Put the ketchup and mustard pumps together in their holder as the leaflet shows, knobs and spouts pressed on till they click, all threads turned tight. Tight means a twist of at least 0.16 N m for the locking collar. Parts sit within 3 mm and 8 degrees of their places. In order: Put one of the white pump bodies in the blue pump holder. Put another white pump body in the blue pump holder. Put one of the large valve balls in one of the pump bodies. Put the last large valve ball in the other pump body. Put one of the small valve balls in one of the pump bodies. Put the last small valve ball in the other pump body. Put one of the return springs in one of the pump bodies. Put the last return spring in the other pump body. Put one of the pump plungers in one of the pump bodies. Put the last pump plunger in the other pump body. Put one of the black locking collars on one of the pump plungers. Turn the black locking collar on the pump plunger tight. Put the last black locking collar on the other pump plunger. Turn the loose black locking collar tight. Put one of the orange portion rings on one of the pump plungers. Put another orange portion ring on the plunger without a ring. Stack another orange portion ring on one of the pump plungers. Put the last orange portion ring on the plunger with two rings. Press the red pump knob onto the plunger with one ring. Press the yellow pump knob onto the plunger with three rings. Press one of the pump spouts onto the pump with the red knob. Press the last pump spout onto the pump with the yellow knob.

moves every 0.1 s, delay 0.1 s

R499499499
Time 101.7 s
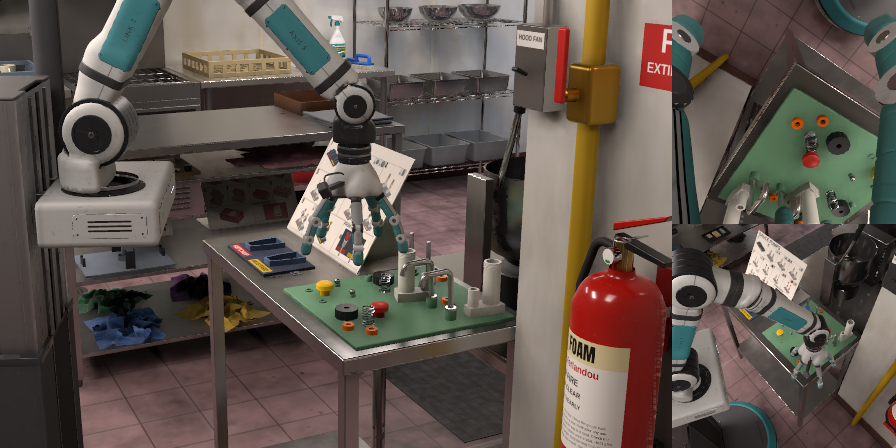C517 R511630666500600500493500600158t500410647i585472647m553573647r447573647l415472647e436497665

B503505500
B510516500
B518529500
B524538501
B525541501
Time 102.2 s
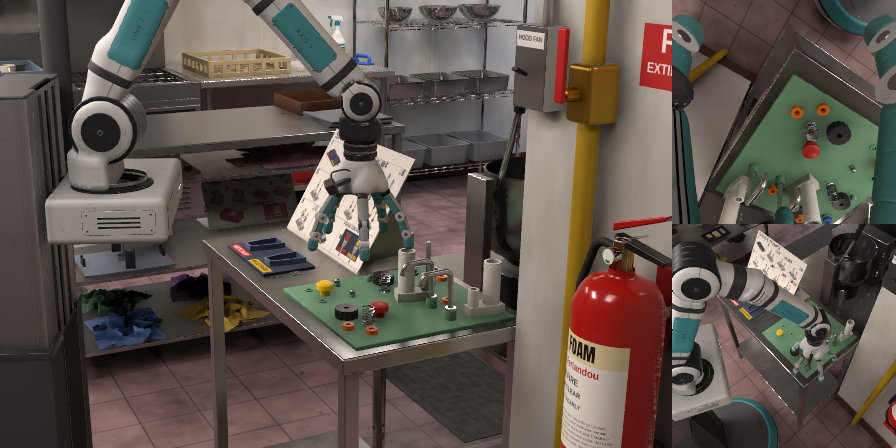C517 R516629676500600500493500600158t500410647i585472647m553573647r447573647l415472647e442497676

B522536501
B514524500
hold
hold
hold
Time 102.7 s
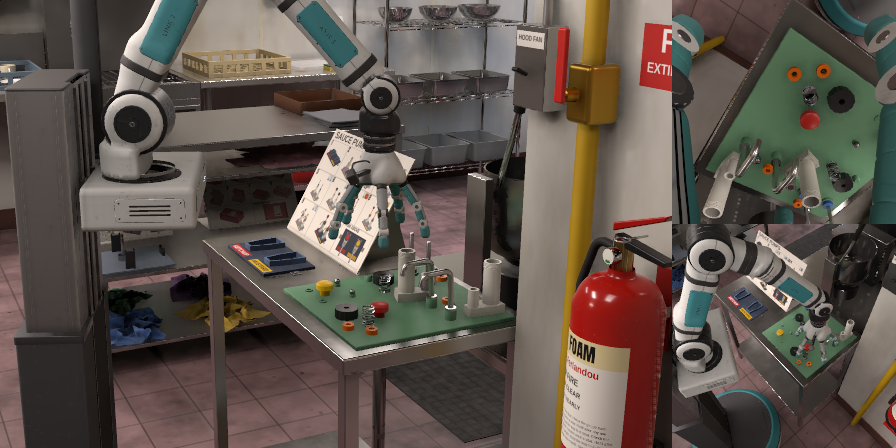C517 R522629688500600500493500600158t500410647i585472647m553573647r447573647l415472647e447497687

hold
hold
hold
hold
hold
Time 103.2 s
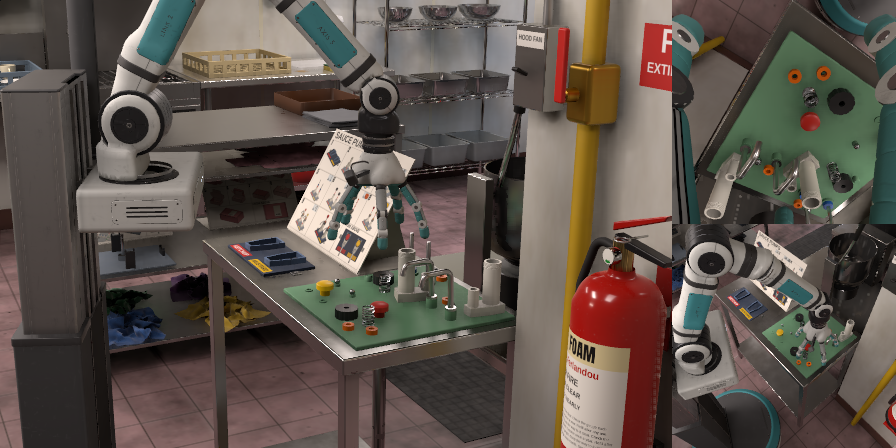C517 R522630688500600500493500600158t500410647i585472647m553573647r447573647l415472647e448497687

hold
hold
R503500510500494500500t500501500i499500500l501500500
R507500521500488500500t500504500i496501500m498497500r502497500l504501500
R509500529500485500500t500507500i493502500m496494500r504494500l507502500
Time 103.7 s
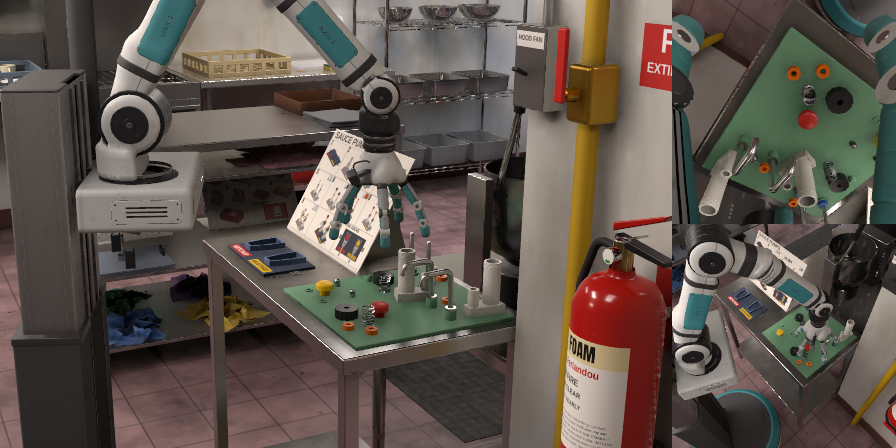C517 R523630692500600500484500599158t500412647i584472647m552572647r448572647l416472647e449498689

R510500532500483500500t500510500i491503500m494492500r506492500l509503500
R510500533500482500500t500510500i490503500m494491500r506491500l510503500
R510500532501482499500t500509500i490504500m494491500r506491500l510504500
R511500532501482499500t500506500i490504500m494491500r506491500l510504500
R511500533501482500500t500505500i490504500m493491500r507491500l510504500
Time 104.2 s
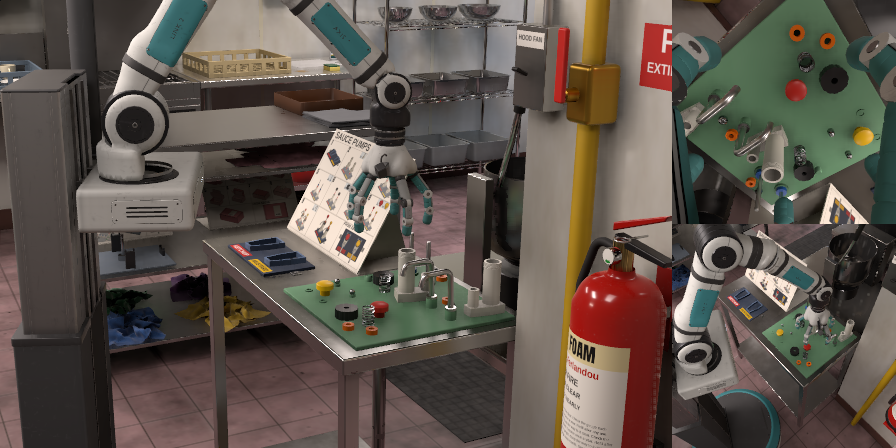C517 R530630710500600499453501588131t500426647i569478647m543559647r457559647l431478647e454500695

R510500533501482500500t500505500i490503500m493491500r507491500l510503500
R511500532501482500500t500506500i490503500m493491500r507491500l510503500
R510500532500482500500t500507500i489503500m493491500r507491500l511503500
R510500533500482500500t500508500i489503500m493491500r507491500l511503500
R511500533501482499500t500509500i489503500m493491500r507491500l511503500
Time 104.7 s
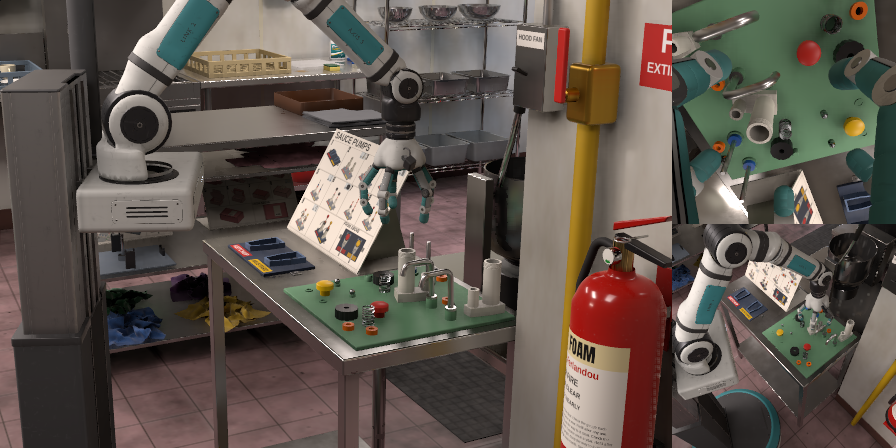C517 R536631728500600499426500568103t500435647i554482647m533546647r467546647l446482647e460505703

R511500531501482499500t500509500i489504500m493490500r507490500l511504500
R509500529501484500500t500509500i489504500m493490500r507490500l511504500
R507499525501487500500t500509500i489504500m493490500r507490500l511504500
R504499514500492500500t500510500i488504500m493490500r507490500l512504500
Rt500511500i494502500m497495500r503495500l506502500
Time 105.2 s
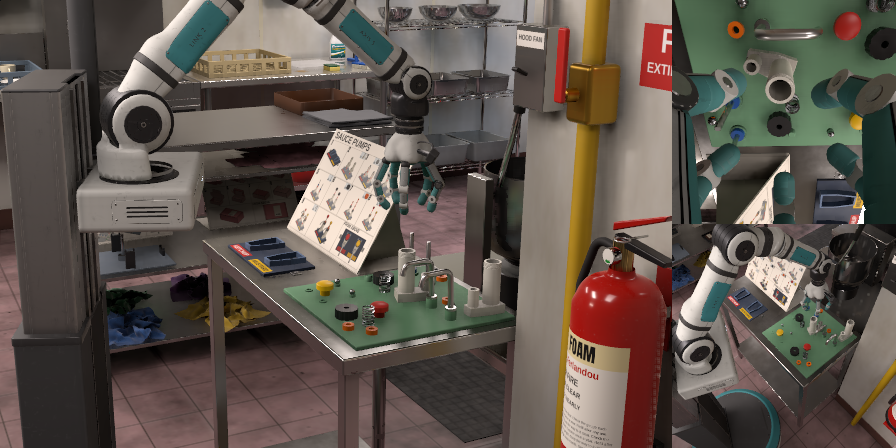C517 R540631742500600500411500546071t500449647i539488647m523532647r477532647l461488647e464510709

Rt500511500i494502500m497495500r503495500l506502500
Rt500511499
Rt500506500
Rt500506500
R499499498t500502500i497501499m498498499r502498499l503501499
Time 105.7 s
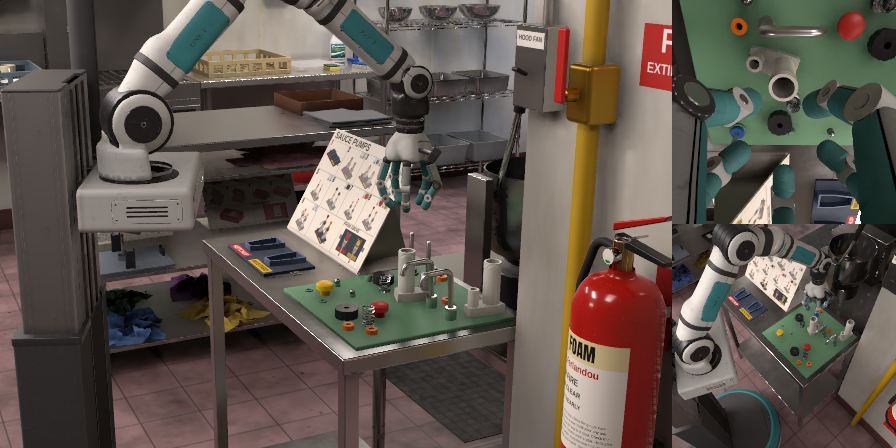C517 R540631742500600500411500546054t500462647i533489647m520527647r480527647l467489647e464510709

R499498498t500507498i489503496m493492496r507492496l511503496
R499498498t500502500i500500499m500501500r500500499l500500499
hold
Rm504504502l495498502
Ri503499501r498503501l497499501
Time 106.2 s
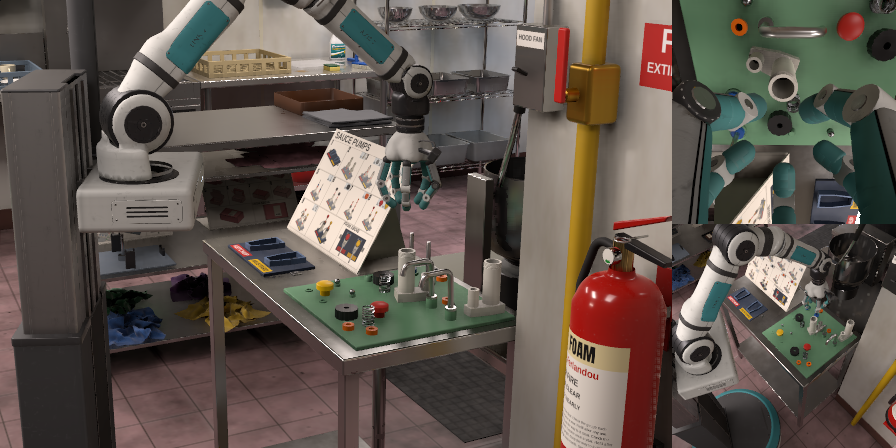C517 R540631742500600500411500546051t500466647i531490646m519527647r481526646l469490646e464510709

R499501499
R499508499e500509500
R499516499e500518500
R499523499e500523500
R499525499e502523501
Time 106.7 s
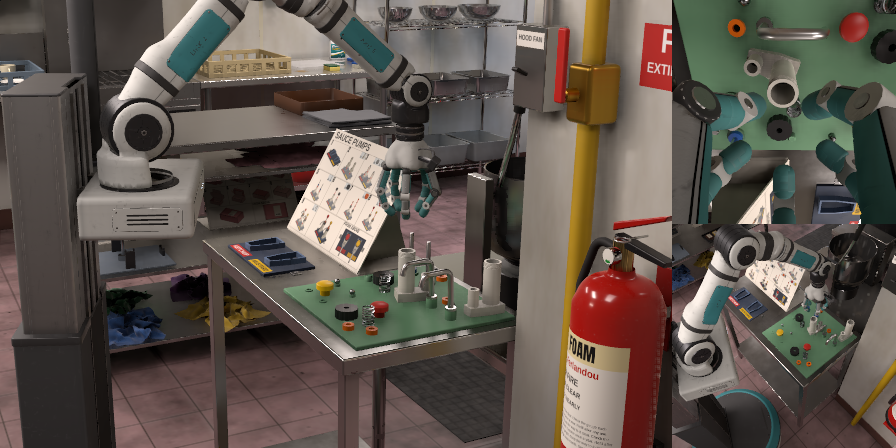C517 R541638742500600500411500546052t500466647i532489646m520527647r480528646l468489646e464516709

R499523499e501522500
R499520499e500521500
R499517499e499520499
R499511498e497517499
hold
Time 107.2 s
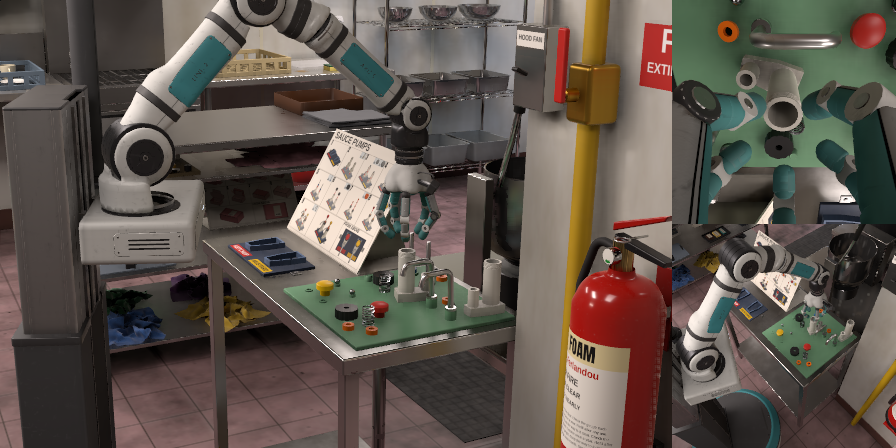C517 R540648742500600500411500546052t500466647i532489646m520527647r480528646l468489646e464527709

R499499499
hold
hold
hold
R499511499501501500500
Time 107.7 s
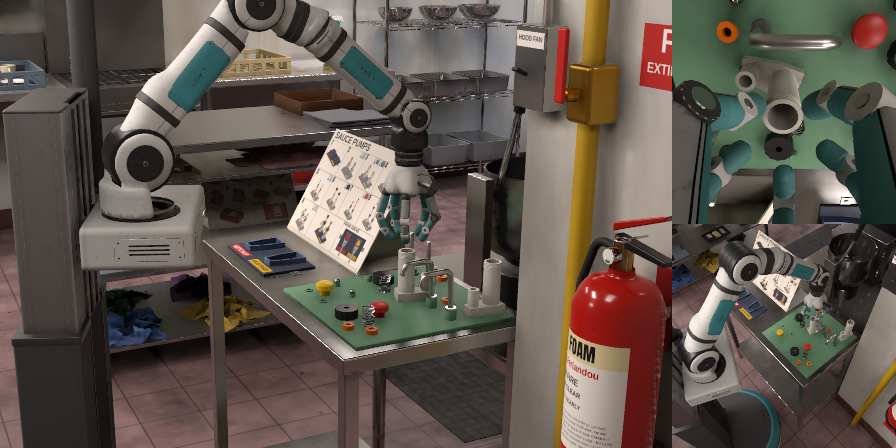C517 R540648742500600500411500546052t500466647i532489646m520527647r480528646l468489646e463527709

R499524499501502499500
R500533499
R500534499500501500500t500502500i499500500m498498500r500499500l501501500
R499527499t500506500i496501500m496496500r502497500l504502500
R499516499
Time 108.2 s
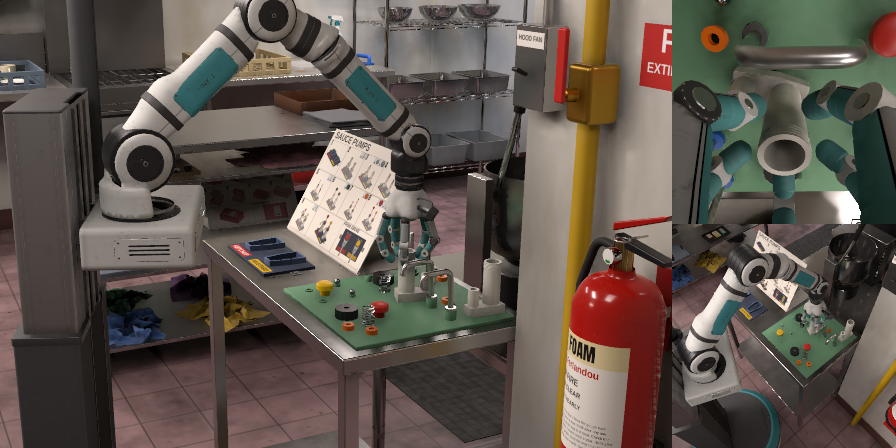C517 R541664742499600500412500548049t500468647i532490646m519526647r480527646l469490646e470534712

R499506499t500506499i496502500m496495499r503497500l504501500
Rt500506500i496502500m497495500r503497500l505501500
Rt500505500i496502500m497495500r503497500
Rt500504500i496501500m497496500r502496500l504501500
R499498499500501499500t500501500i496501500m498498500r502496500l505502500
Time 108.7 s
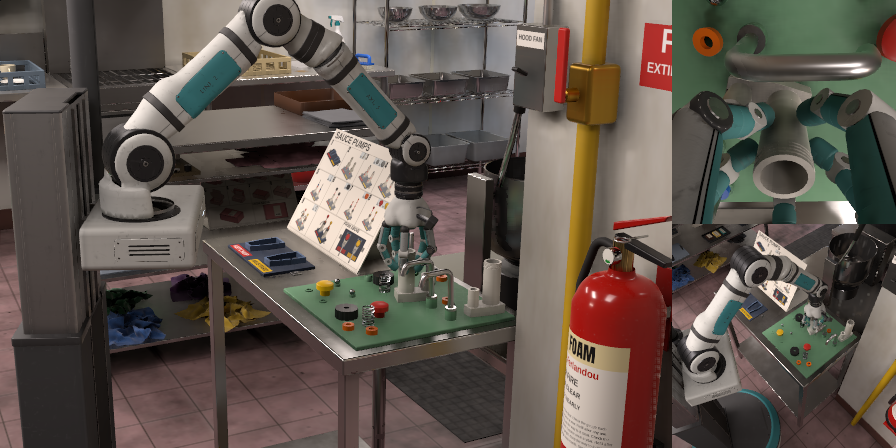C517 R541666742500600500412500548035t500476647i526492646m515520647r484522646l475492647e471534712

R498489500500504500500i496501500m500500499r502496500
R496479502500508500500i496501500r503497500l505502500
R493472506501513500500t500500499i496501500r503496500l500500499
R490471509501516501500t500507497i492502497m494491496r505494497l509503496
R488473513500518501500t500519490i476508485m484478485r514480485l525508484
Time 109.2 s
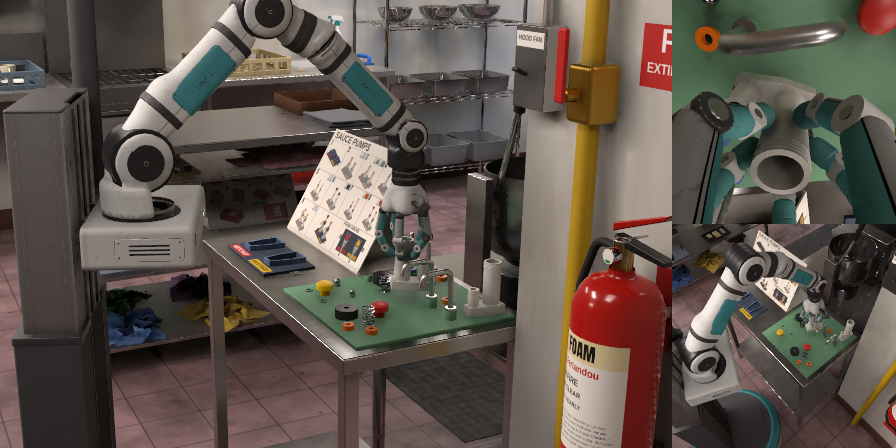C517 R538656745500600501423499563033t500476647i523492647m515520646r486519647l477493647e465529711

R486476515500519501500t500529482i464512471m477468472r522469471l538512471
R484479517500519501500t500531479i461513467m475466468r523467468l540512467
R482483519500519501500m476467469r523468469
R480487520501519501500
R480491522501518501500i463514469l540510469
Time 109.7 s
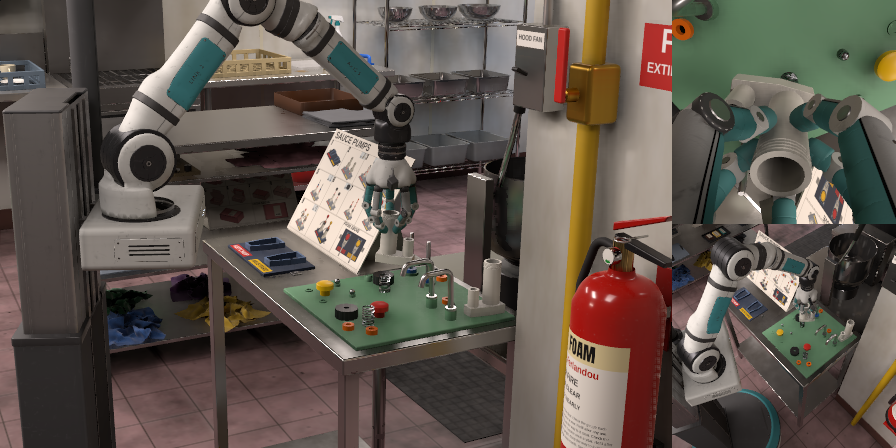C517 R530646755499600501449498586028t500478646i521492646m512518645r487518645l479494646e458524713

R480493522501518501500
R479496523501519501500
R478497523501519501500
R479498523501519501500
R479498522501519501500
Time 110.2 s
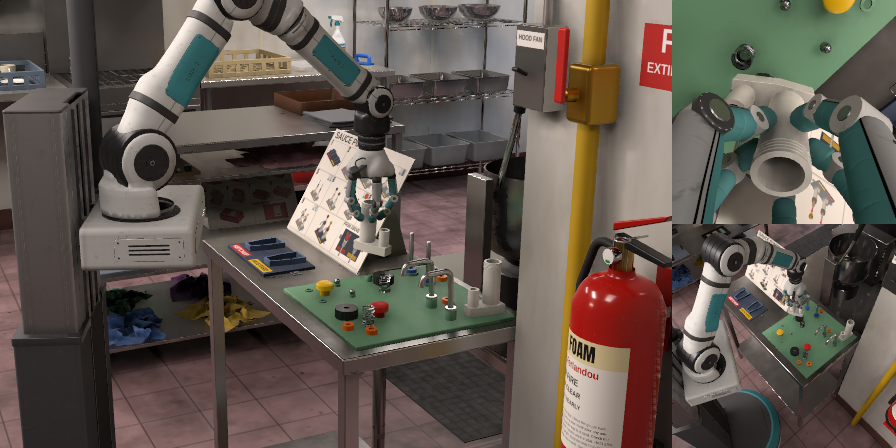C517 R519644768498600503482497598028t500478646i521493646m512518645r487518645l479494646e452523717

R479499522501519501500
R479499523501518501500
R479499523501518501500
R479499522501519501500i463515468m478467470r522468469l540509469
R478499522501519500500
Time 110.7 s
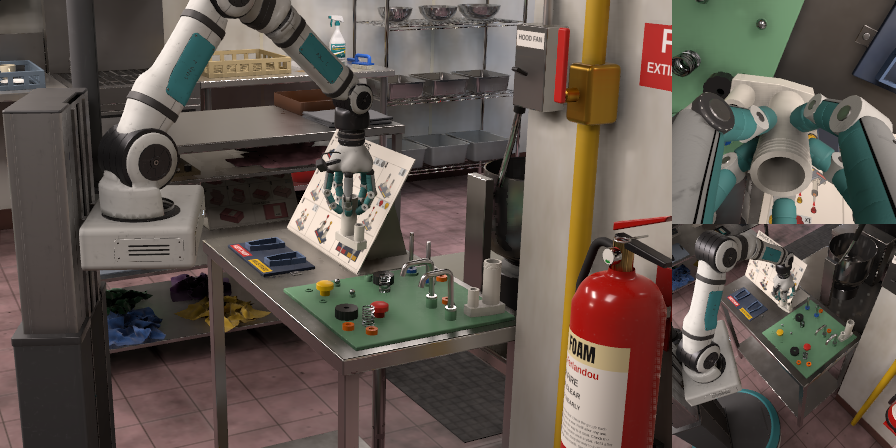C517 R508644780498600505517496598028t500478646i521493646m512518645r487518645l479494646e448522721

R478500522501519500500
R479500523502519500500
R479501523502519501500
R479501522501518501500
R479502522501518500500
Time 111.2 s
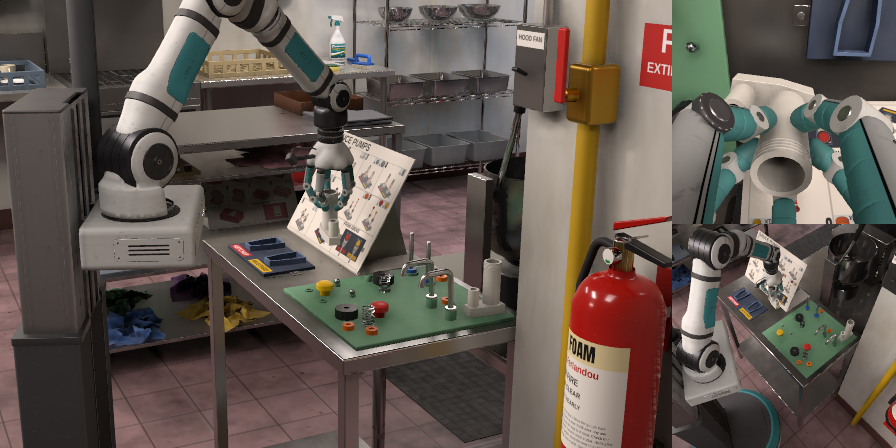C517 R497646793499600507550494587028t500478646i521493646m512518645r487518645l479494646e444523726

R479502523501519500500
R478503522501519500500
R479503522502519500500
R479503522502519500500
R479503522501518500500m479466470l540508468
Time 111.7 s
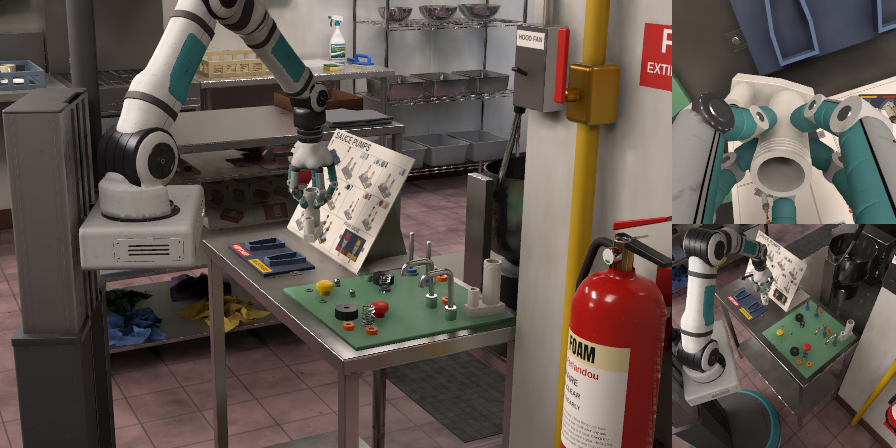C517 R486648806502600508577493564028t500478646i521493646m512518645r487518645l479494646e440524731

R479503523501518500500
R479503523501519500500t500528481i464515469m480467472r521468471l539507470
R479504522501519499500t500527483i465514472m481469475r519470474l537507473
R479504522501519499500t500526484i467514473m482470477r519471475l535507475
R479504522501519500500t500525485i468514475m483471478r518472477l534507476
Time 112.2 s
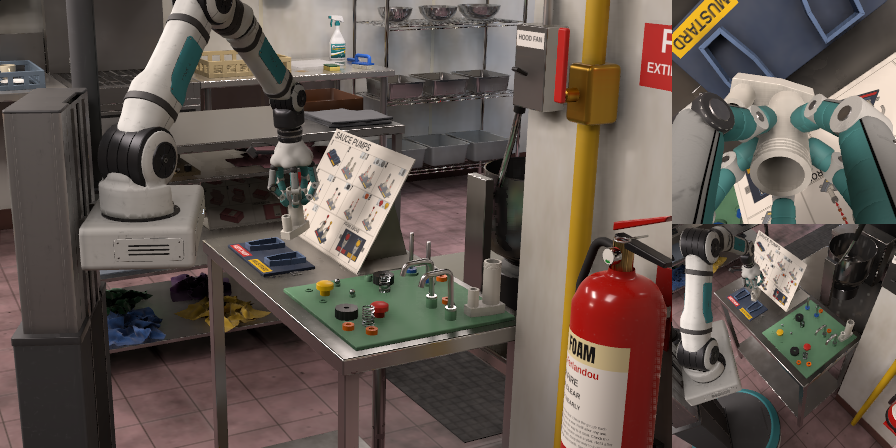C517 R476650818506599508594491534028t500478646i521493646m513518645r487517645l479493646e436528739

R479503523502519500500t500524485m483472479r518473477l534506477
R479503522502518499500t500524486i469513476m483472480r518474478l533506478
R479504522501518499500m484473480
R479505522501519500500i470513477r517474479l532506479
R480508521501519500500
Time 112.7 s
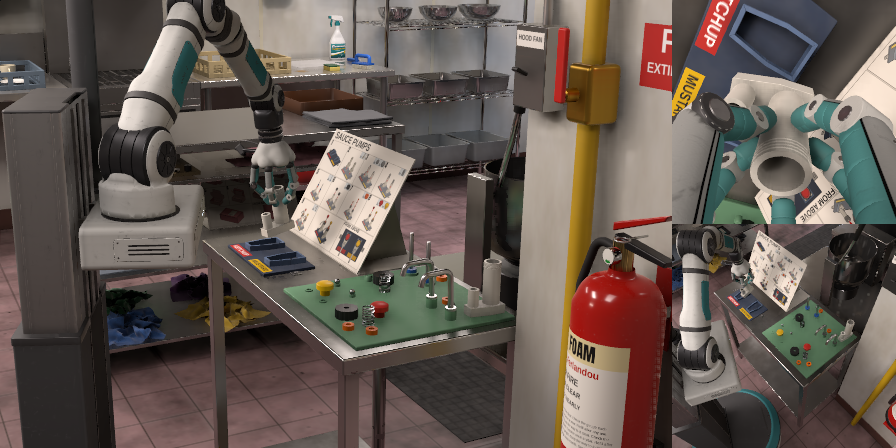C517 R465653831510599507600490500029t500477646i521493646m513518646r487517645l479493646e432533747

R485512517501515499500t500523487i470513478m484473481r517475480
R490514511501511499500
R494509504501506500500t500522487i471512478m485474482l531505480
R498502500
Ri471512479r516476481l531505481
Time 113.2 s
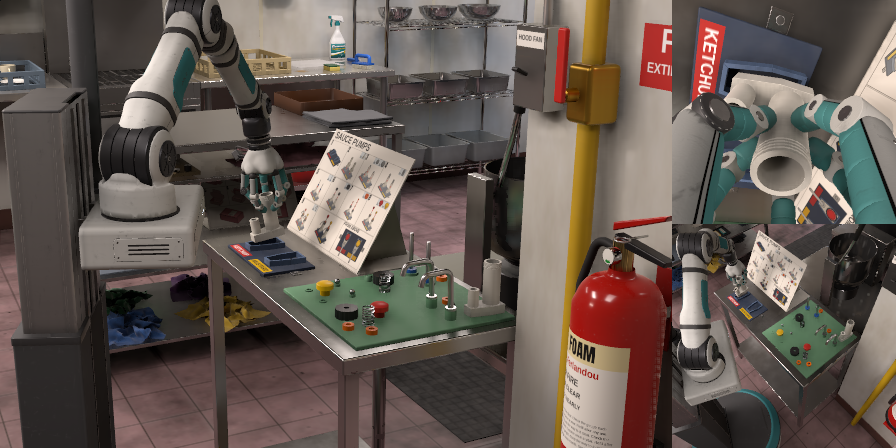C517 R460659837511599506598490482029t500477646i521493646m513518646r487517645l479493646e430538752

R500498499500500500500m485475483
hold
hold
R501503498499500503500
R502506498498501506500
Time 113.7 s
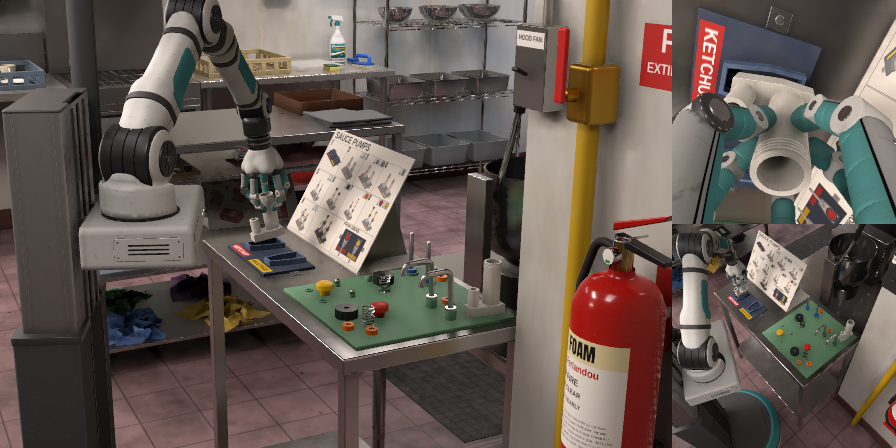C517 R460659836510599505598491482029t500477646i521493646m513518646r487517645l479493646e430538752

R502507498499501505500
R500505498500500502500
R497502497
R496500497
R496499498
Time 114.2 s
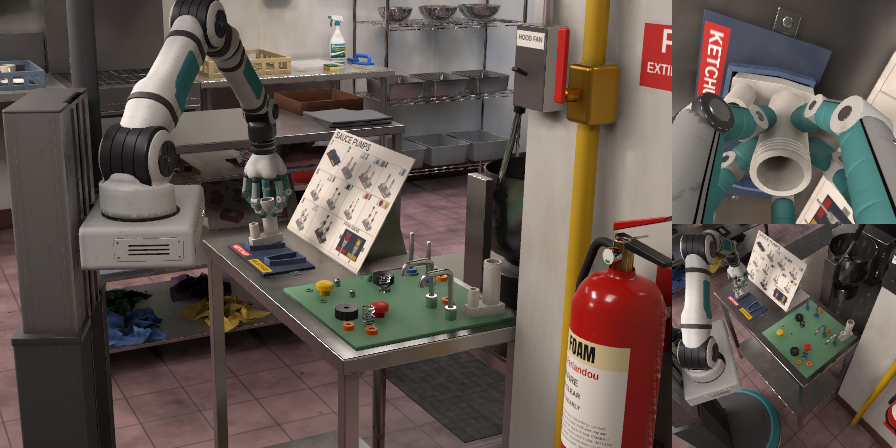C517 R460662836506600504598495482029t500477646i521493646m513518646r487517645l479493646e432540753

R497499498
R499500499499500502500
R501501500498500504500
R504503501498500505500
R504504501498500506500t500521488m486476484r517477482l530505481
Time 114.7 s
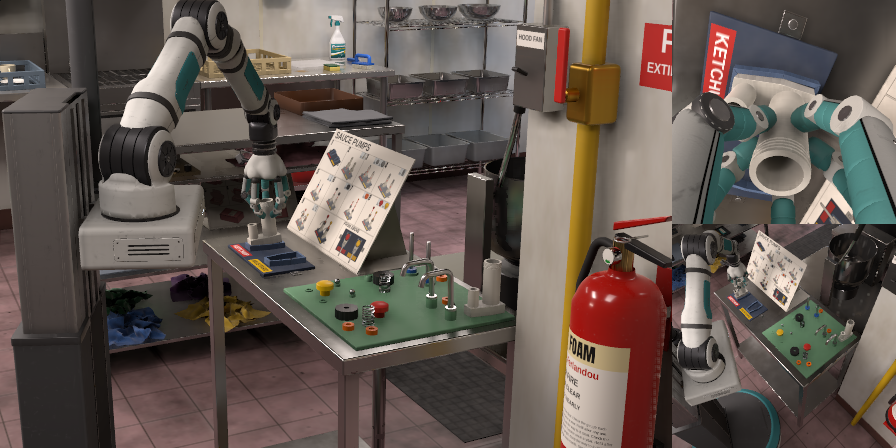C517 R460663836501600502598499482029t500477646i521493646m513518646r487517645l479493646e433542755

R504504501497500506500
R504504501498500505500
R502504500499500503500
R500503499
hold
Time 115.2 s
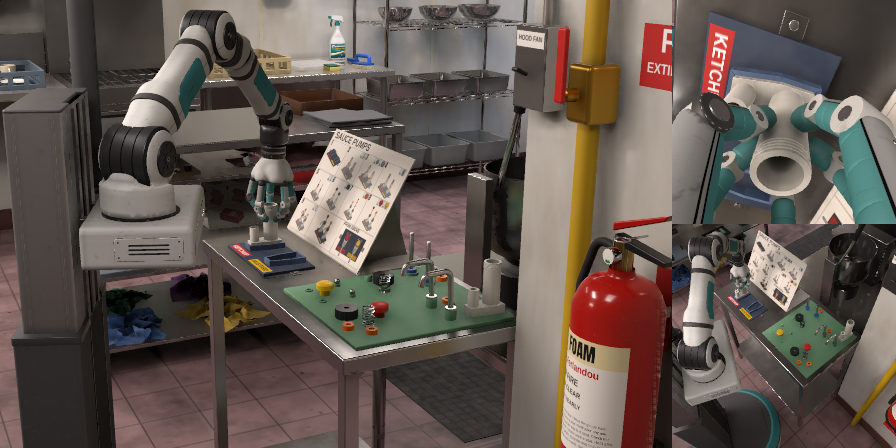C517 R462666837494600498598506482029t500477646i521493646m513518646r487517645l479493646e436547757

hold
Rt500511495i484506491m493487493r509487492l516503492
Rt500499500i499500500m500499500r500499500l501500500
Ri501500500m500501500r500501500l499500500
hold
Rt500500499i500500499m500500499r500500499l500500499
Rt500499499i501500499m501500499r500500499l500499499
Rt500495500i505499500m503503500r497504500l496498500
Rt500492500i508498500m505506500r495507500l492497500
Rt500494501m505506501
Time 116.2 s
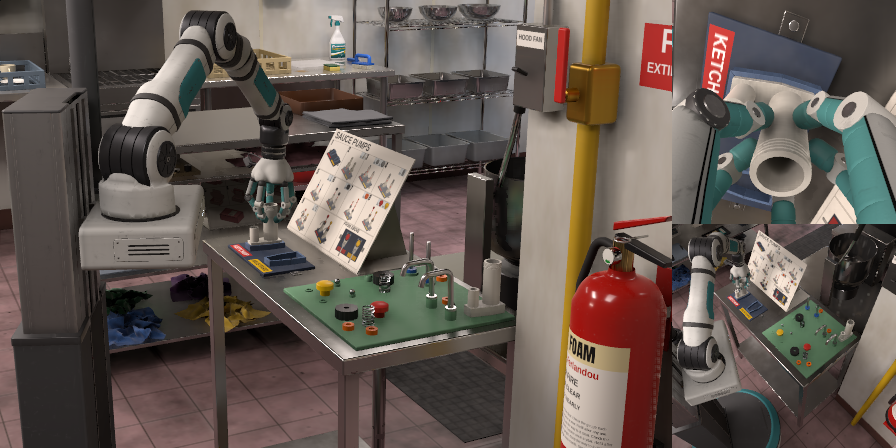C517 R462666837494600498598506482037t500472646i525492646m515521646r484521646l475492646e436547757

R500491499i504499501m503504501r498504501l496499501
R500479499
R504469494500499499500t500498500i502499500m501502500r499502500l499500500
R511465487500498499500r499501500
R522470478500496500500
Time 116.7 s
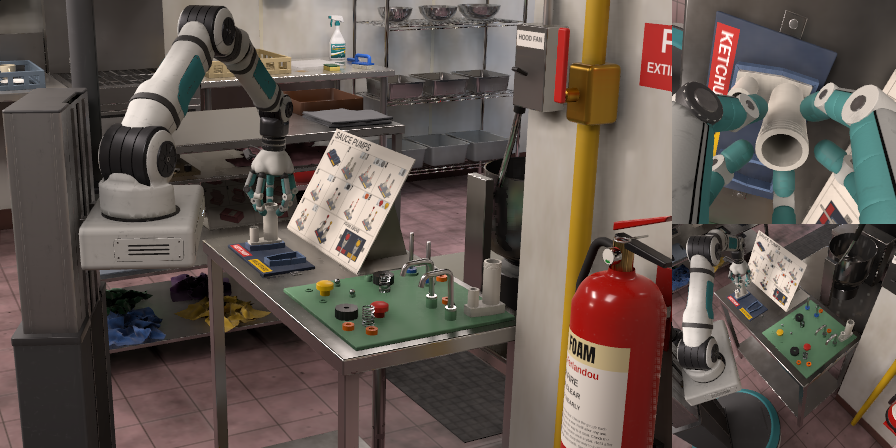C517 R463657835495600499598505483050t500467647i531490646m519527647r481526646l469490647e436541752

R532482469500495500500i501500500
R538492463500495500500l499500500
R540495462500494499500
R540496461500494499500
R540496461500494499500
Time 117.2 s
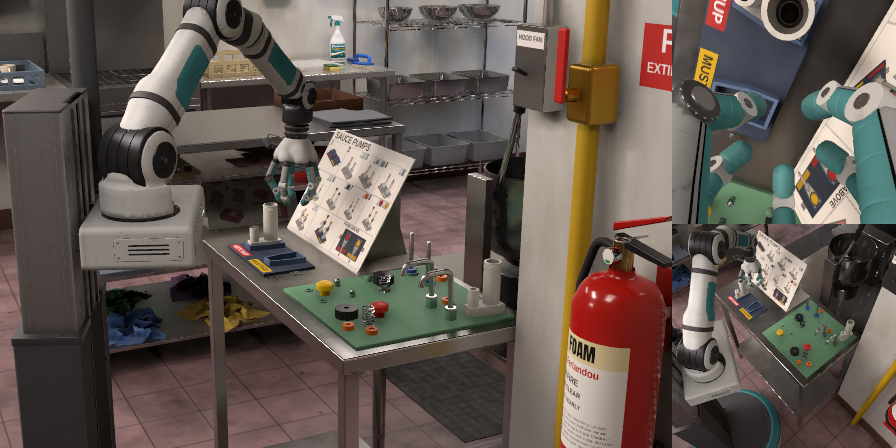C517 R481650818495600499600505492052t500466647i532490646m520527646r480527646l468490647e443533742

R540496462500494499500
R540497462499494499500
R540497462499494499500
R539498462500494499500
R539498461500494499500
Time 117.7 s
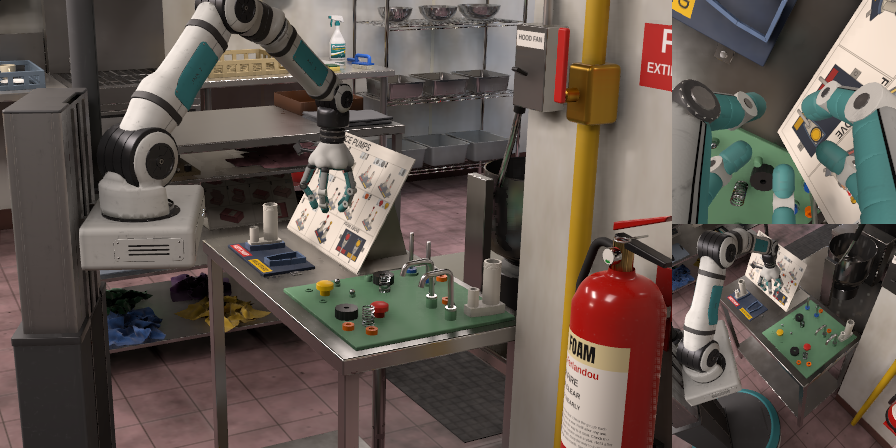C517 R503649798496600498600504504052t500466647i532490646m520527646r480527646l468490647e451530732

R539499461500494499500
R540499462500494499500
R540499462500495499500
R540499462500495499500
R539499462500494499500
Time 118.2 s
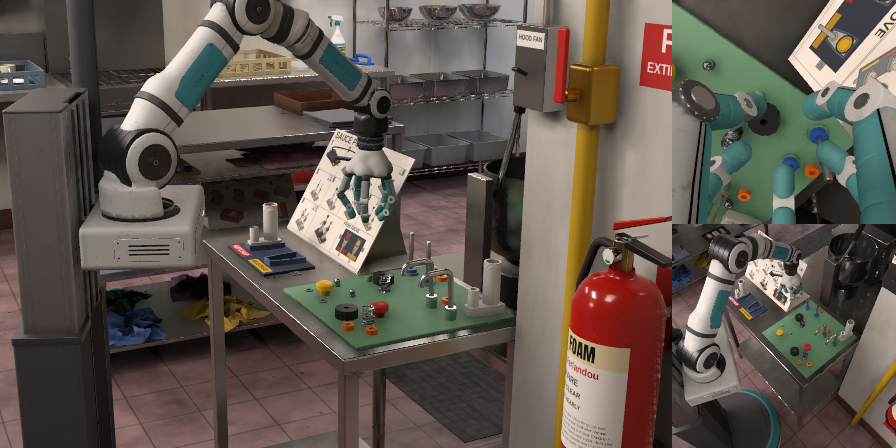C517 R525649778497600499599503514052t500466647i532490646m520527646r480527646l468490647e460531724

R539499462500494499500
R540498462500494499500
R539499461500494499500
R539499461500494499500
R539499462500494499500
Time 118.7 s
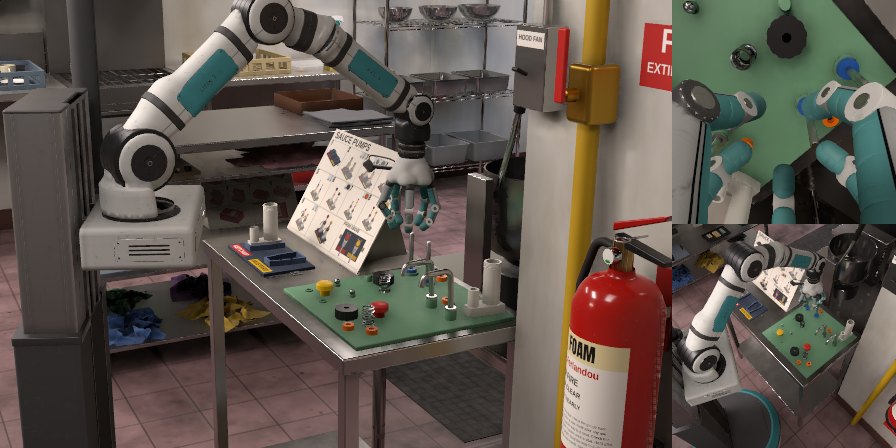C517 R547649758498600499597502525052t500466647i532490646m520527646r480527646l468490647e470536717

R540498462501494499500
R540499462501495499500
R540499462500495499500
R539499462500494499500
R539499462500494499500
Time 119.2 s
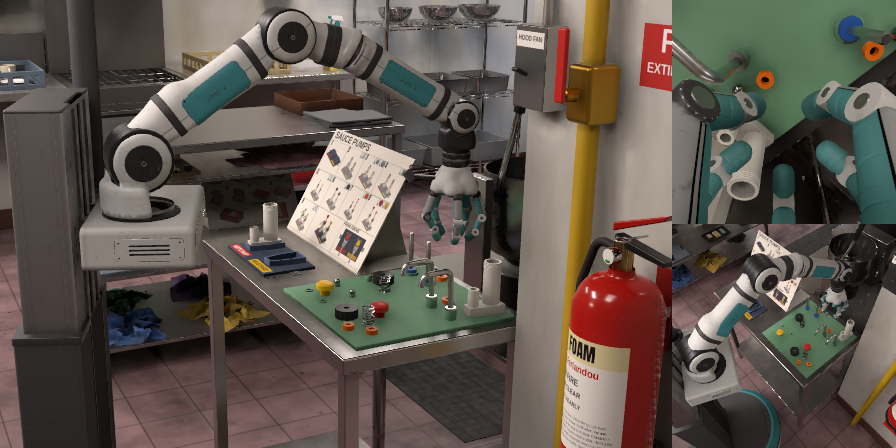C517 R569649738499600500593501536052t500466647i532490646m520527646r480527646l468490647e482546709

R535499465500495499500
R528499472500496499500
R518498482500497499500
R507498492
hold
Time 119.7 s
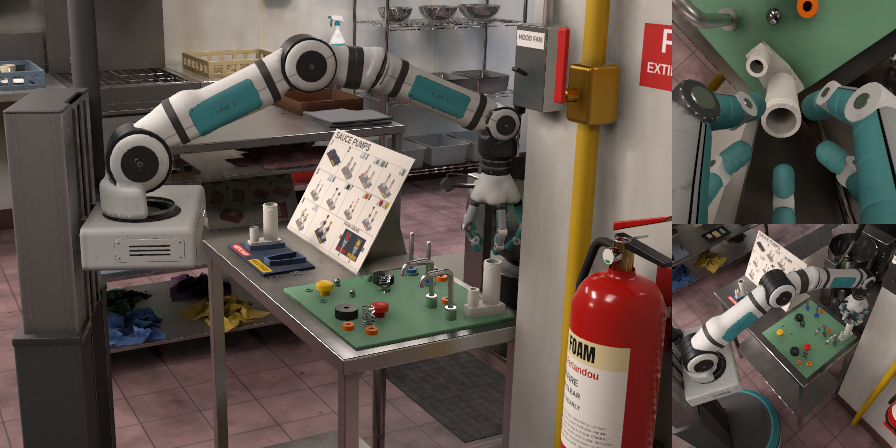C517 R584648724500600500590500543052t500466647i532490646m520528646r480527646l468490647e489555704

hold
hold
R498511499
R497524499
R498533499500499500500
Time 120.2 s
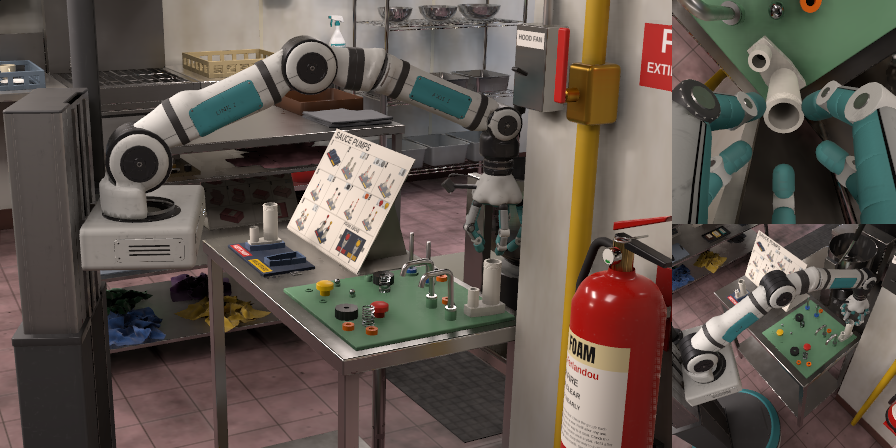C517 R584652724500600500590500543052t500466647i532490646m520528646r480527646l468490647e489557704

R499532500t500502500i499500500m499499500r501499500l502500500
R499526499t500505500i496501500m498496500r503497500l505501500
R499516499
R499507499t500505500i496501500m497496500r503496500l505502500
Rt500505500i496501500m497496500r503496500l505502500
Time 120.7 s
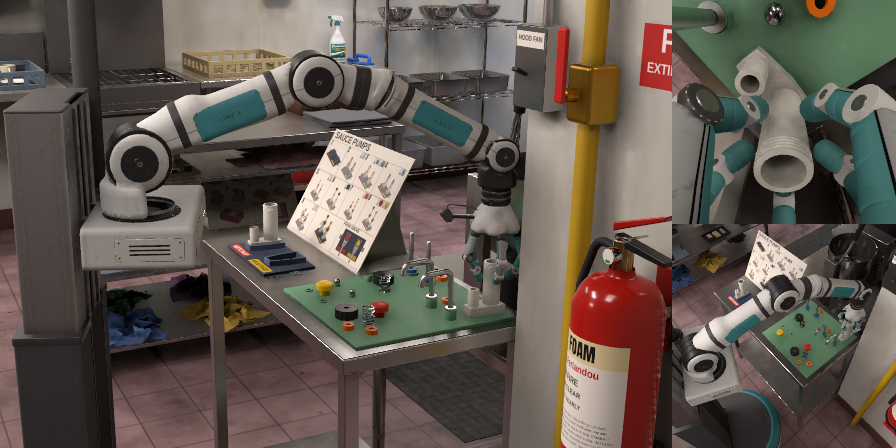C517 R584665725500600500590500544044t500470647i529490646m518524646r482525646l472491647e492562705

Rt500505500i496501500l505502500
Rt500505500i496501500m497496500r503496500l505502500
Rt500505500i496501500m497496500r503496500l505502500
R499496499t500501500i496502500r503496500l505502500
R497486500t500499500i496502501m499500500r499500500l500500499
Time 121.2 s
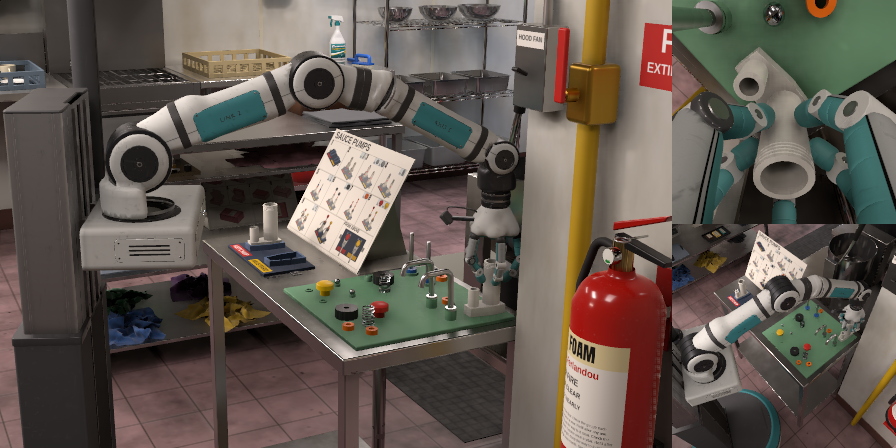C517 R583665725500600500590500544033t500476647i524492646m515520647r486521647l477493647e492562705

R495473502501500499500i496502500m500500499r499500499
R489458506t500509496i491503495m493491495r506491495l511504494
R482450511500500499500t500521489i476508484m484477484r517477484l528509484
R476449516500500499500t500530481i464512471m476468471r525467471l540512470
R471454520501500499500t500531479i462512468m475466467r525465467l542512466
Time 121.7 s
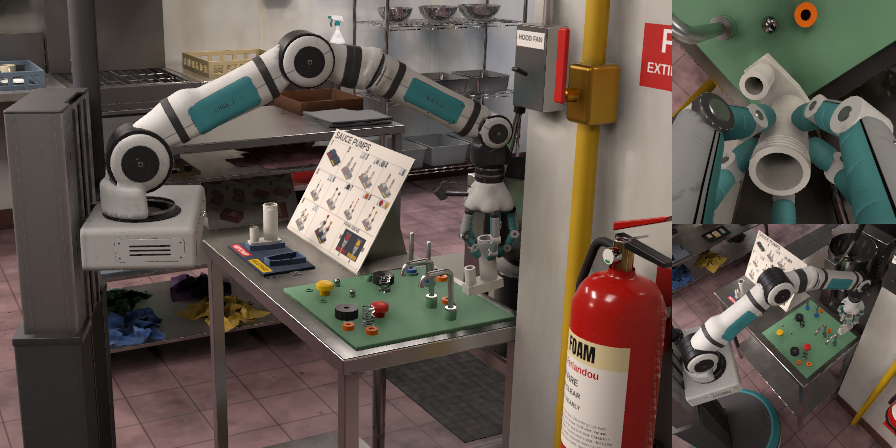C517 R578647729502600500590498544030t500478646i521493646m514518646r486519646l479494646e483546705

R465463524l541512467
R459474529m474467468
R456485532500500499500l540512468
R454493533501500499500
R453497533501500499500
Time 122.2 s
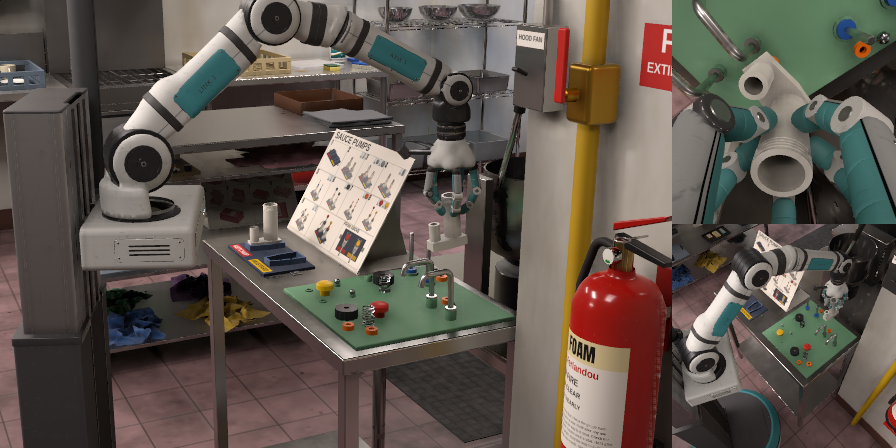C517 R558633744504600501590496543029t500478646i521494646m514518646r487518646l480494646e466529709

R453499533
R453500533501500499500
R454501533
R454503533
R454506533501500500500
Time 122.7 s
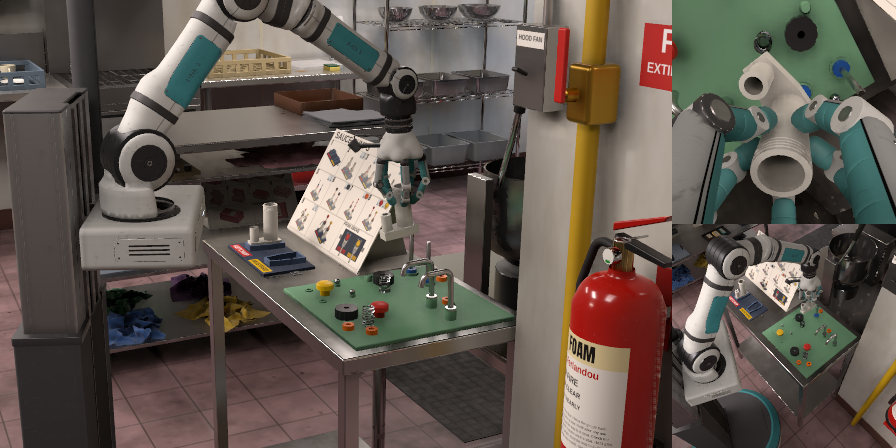C517 R534634762506600502590493543029t500478646i521494646m514518646r487518646l479494646e453522714

R454510533501500499500
R455512533501500499500t500528482i465511473m474469470r524468470l539511470
R455514532501500499500t500526484i468510477m476472474r523471474l536510474
R455515532t500524486i470509480m477474477r521473477l534509477
R455515532501500499500t500523487i472508481m478475479r520474479l532509478
